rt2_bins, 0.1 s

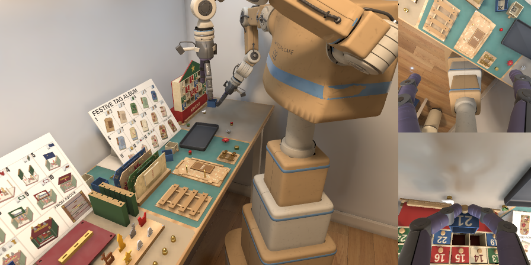R 201 -526 89, 52 -23 -82, 42 91 1, 7, tips 0 -12 146, 0 12 147. L 347 -11 380, 0 0 -100, 0 -100 0, 126, tips 0 75 146, 0 -74 147. Base. Camera 473 807 679, -10 -86 -49, -99 14 -5

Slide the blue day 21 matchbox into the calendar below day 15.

0 144 121 129 128 127 122 255 128 128 128 128 128 128 128 128 128 128 128 128 0 128 128 128 128 128 128 128 128 128
